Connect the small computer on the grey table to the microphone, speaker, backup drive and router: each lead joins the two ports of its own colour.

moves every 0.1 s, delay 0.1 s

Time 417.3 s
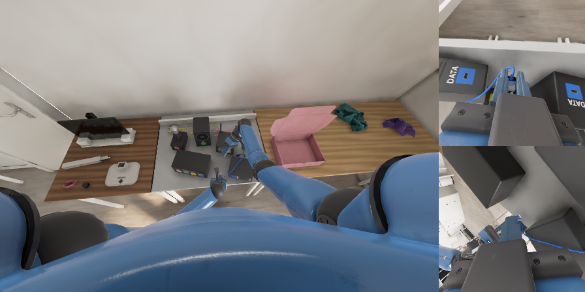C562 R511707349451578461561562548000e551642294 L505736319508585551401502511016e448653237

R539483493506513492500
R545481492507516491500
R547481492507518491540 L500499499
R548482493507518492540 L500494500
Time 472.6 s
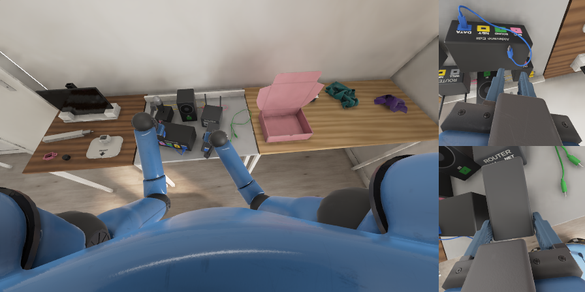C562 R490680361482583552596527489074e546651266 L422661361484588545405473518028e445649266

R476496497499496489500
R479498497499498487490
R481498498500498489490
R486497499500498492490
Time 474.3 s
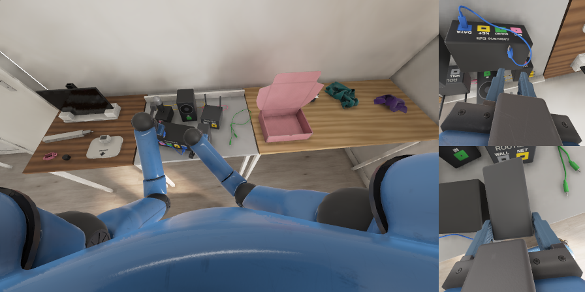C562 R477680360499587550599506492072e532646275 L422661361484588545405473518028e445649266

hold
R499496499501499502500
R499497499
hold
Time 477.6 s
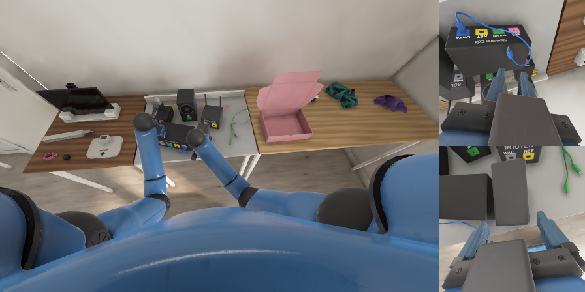C561 R477673356494586551600505504089e534648272 L422662362483588545410467529028e445649267

R500497500501476485500 L500505503493527515500
R500498500502475485500 L500505502492528515500
R500498500502474485500 L500505502492528515500
R500497500501474485500 L501505502492529515500
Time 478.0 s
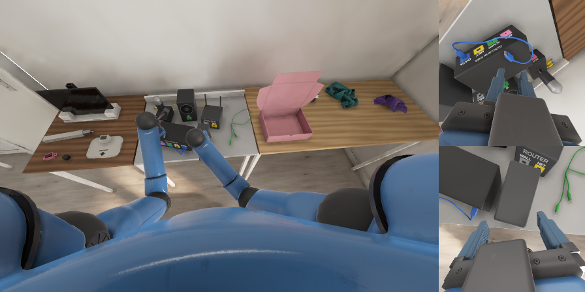C562 R477672355495586551590482539089e534648272 L422664363481589542439456565028e445649268

R500497500501475485500 L501505502491529515500
R500498500502475485500 L500505502491528515500
R500498500502475486500 L500506503491528514500
R500498500501475486500 L501506503491529514500
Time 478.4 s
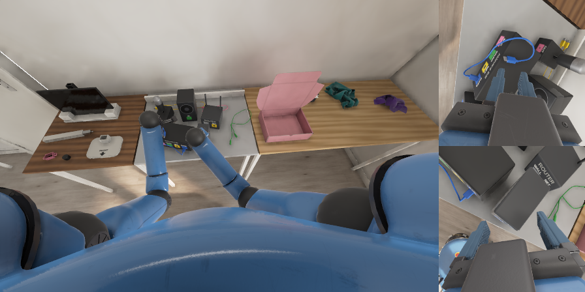C562 R477671355494586551562463569089e534647272 L423667364478590539484458589028e445648269

R500498500501475485500 L501505502491529514500
R500498500502475485500 L500505502491529513500
R499498499502475485500 L500505502490529513500
R499498499501475486500 L501505502490529513500
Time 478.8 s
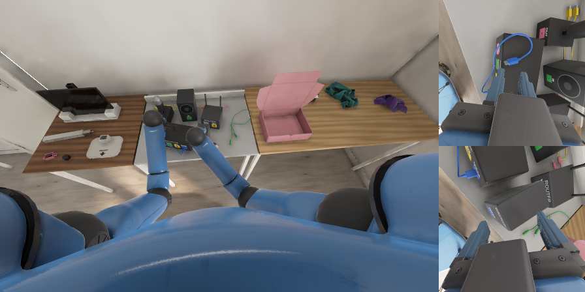C562 R477670355494586551516450585089e534647273 L423670365476590535538475589028e446648271

R500498500501476486500 L501505502490529513500
R501498500502476486500 L500505502490529513500
R500498500502476486500 L500505503490529512500
R500498500501477486500 L500505502489529512500
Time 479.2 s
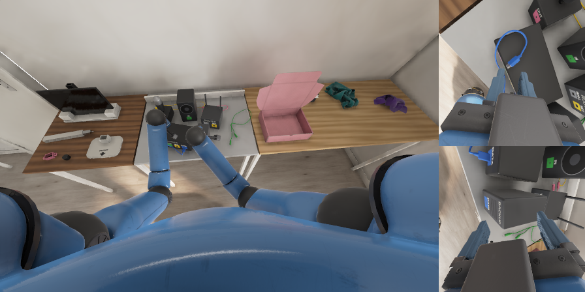C562 R477669355494586551473450582089e534647273 L423672366474591532576499564028e446647273

R500498500501478487500 L500505502489529512500
R500498500501479488500 L501506502489529511500
R500498500501481489500 L501505502489527510500
R500498500501485491500 L500503502492521508500
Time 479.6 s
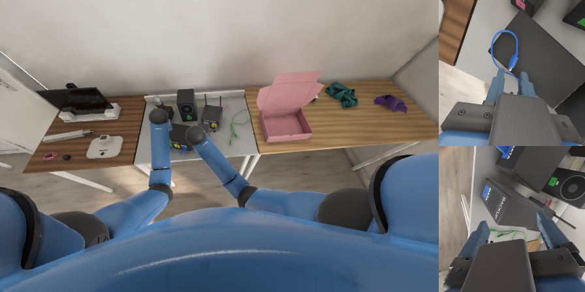C562 R477668355494586550439457567089e533647273 L423675367472592528595522524028e447646275

R500499499501490494500 L500502501495514506500
R500499499501495497500 L500501500497507503500
hold
R500500500
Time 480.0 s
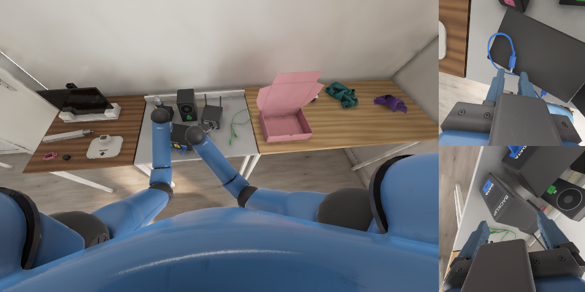C562 R477668355494586551431460560089e533647273 L423675368470591527595528510028e447646276

hold
hold
L499504500
L497509500500501500500
L496514501
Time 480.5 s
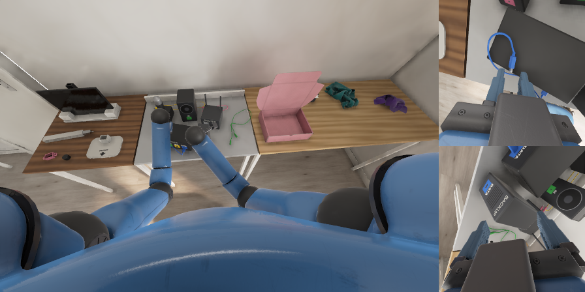C562 R477668355494586551431460560089e533647273 L423677368470592527596528510028e447646276

L495518501
L494518501501500500500
L495515500
L497510500
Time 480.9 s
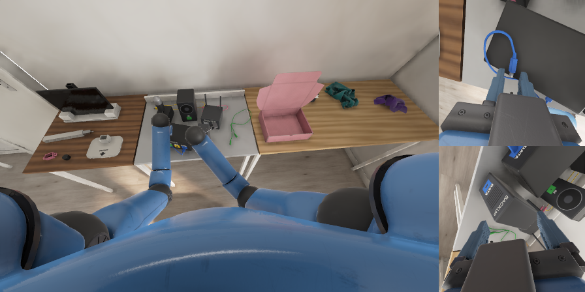C562 R477668355494586551431460560089e533647273 L420684368471591528596528510028e446647274

L499505500
L500502500
hold
hold
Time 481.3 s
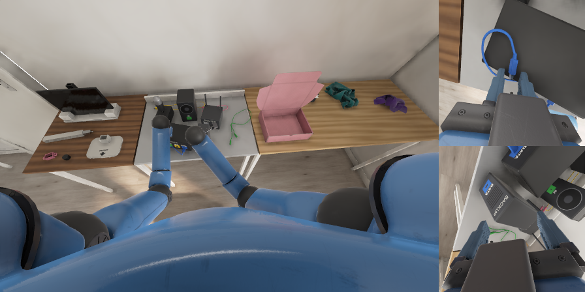C562 R477668355494586551431460560089e533647273 L420687368471591528596528510028e446647274

L500499500500501500472
hold
hold
hold
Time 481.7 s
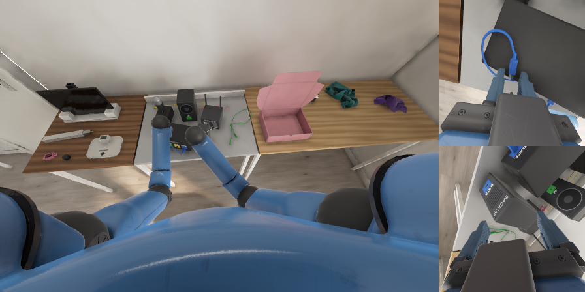C562 R477668355494586551431460560089e533647273 L420687368471591529596528509028e446647273

hold
hold
hold
hold
L500495499
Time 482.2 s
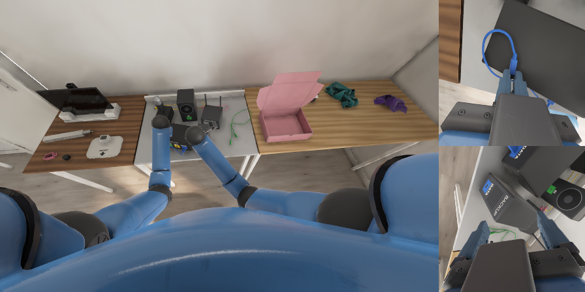C562 R477668355494586551431460560089e533647273 L420687368471591529596528509009e446647273

R499499500499501501460 L500488499500500499500
R495495500496504505460 L501481497502500497500
R490491499492508509460 L503477494505501495500
R483486499487514514500 L504477490508502491500
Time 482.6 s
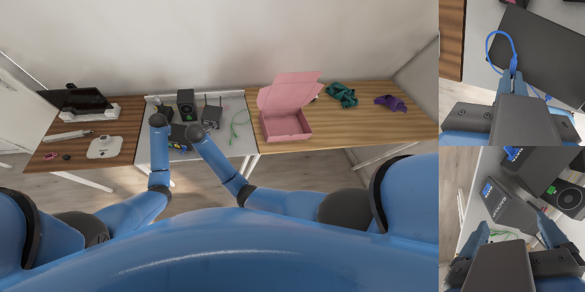C562 R475667355492588547436459565089e532646274 L420680367474591531597524509009e445647273

R478482499483518517460 L505478487510502489500
R476480499481519517465 L505479486511503488500
R476480499479520517500 L506479486511503488500
R477480500478521516500 L507479486511503488500
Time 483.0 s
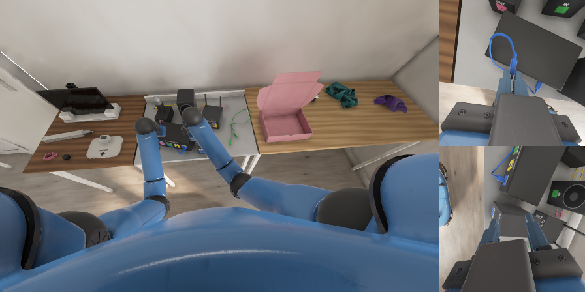C562 R464658355477595523471471591036e525639287 L423669361493588548600504507009e444650262

R477479500478520514500 L507479486511503488500
R477479499477520512500 L506478486511503488500
R476478498476520511500 L506477485511503488500
R476478499475520509500 L506477485511503488500
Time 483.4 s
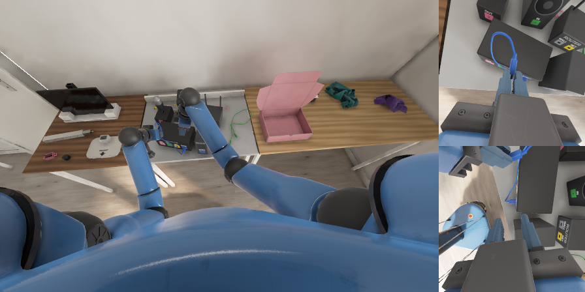C562 R455650354465593502501498600034e520632296 L425661355508579561599487503009e444652255

R477478499474520508500 L506478485511503488500
R477477499474519507500 L506478485511503488500
R477477500473518505500 L506477486511503488500
R477477500473518504500 L506477486511503488500
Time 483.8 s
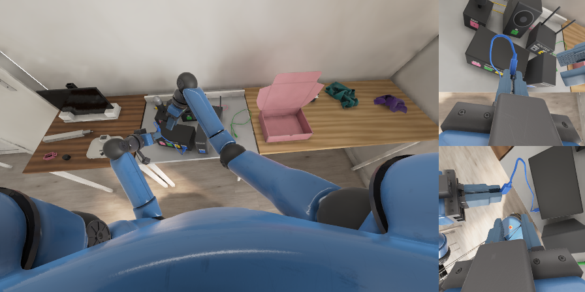C562 R445640354452585478528539588034e517622305 L428651349525565572595470495009e446653246

R479478500474517503500 L505478486510502488500
R484483499479512502500 L504482488508502491500
R489488500485507501500 L503488492506502494500
R495494500493504500500 L502494496
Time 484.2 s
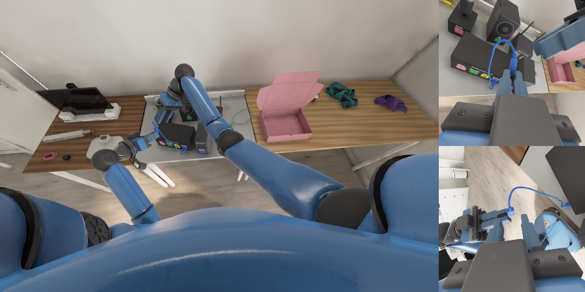C562 R436632354443572461543567561034e514612313 L430642343536549579589457486009e449653241

R499498500 L500498499
R500500500500500500500
L500500500
hold
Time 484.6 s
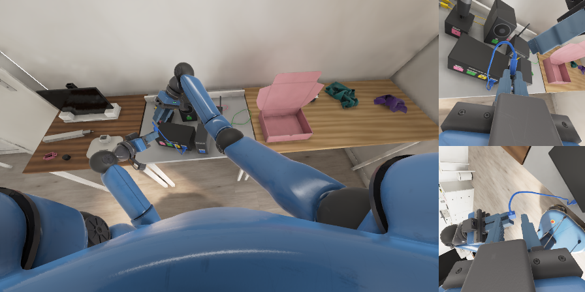C562 R435631354442571459544569557034e513609314 L430641342537548580589456485009e449653240

hold
hold
hold
L501500499
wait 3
R498502497500500501500
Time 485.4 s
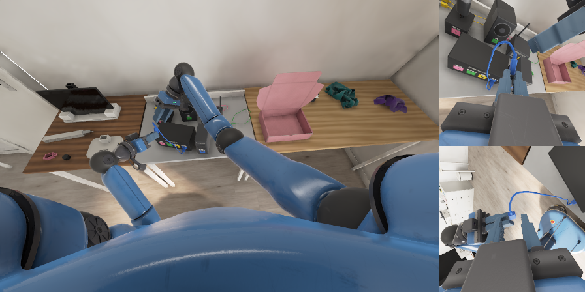C562 R435631354442571459544569557034e513609314 L431641342537548580589456485009e450653240

R495506495501500502500
R492510493501499503500
R491512491501499503500
R490512491
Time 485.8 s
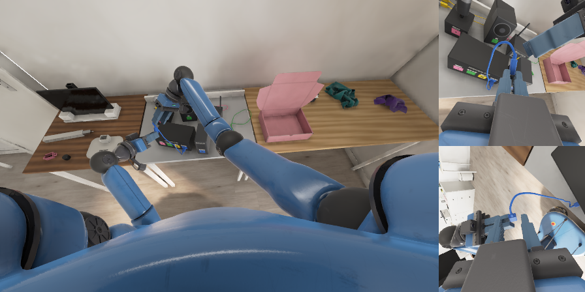C562 R433633352440569460542570558034e513612312 L431641342537548580589456485009e449653240

R491510493500500501500
R494507495500500501500
R497504498
R499502499
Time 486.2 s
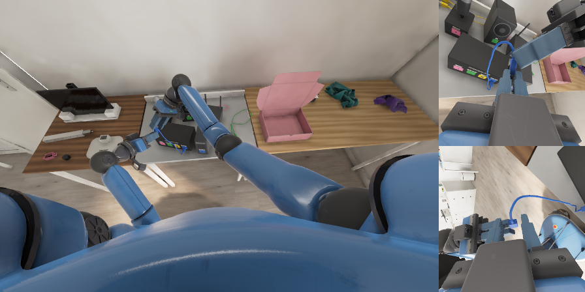C562 R430638349439568460540570558034e512614310 L431641342537548580589456485009e450653240

hold
hold
R500499500500500500466
L500500500
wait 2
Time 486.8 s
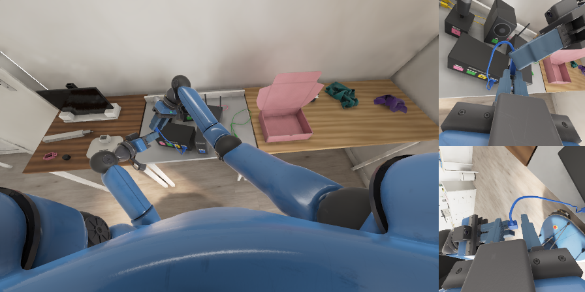C562 R429638349439568460540570559034e512614309 L431641342537548580589456485009e450653240

hold
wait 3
L500500500500500500520
hold
hold
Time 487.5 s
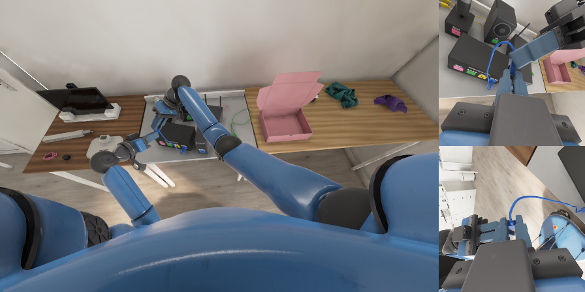C562 R429638349439568460540570559016e512614309 L430641342537548580589456485009e450653240

hold
hold
hold
L499498497
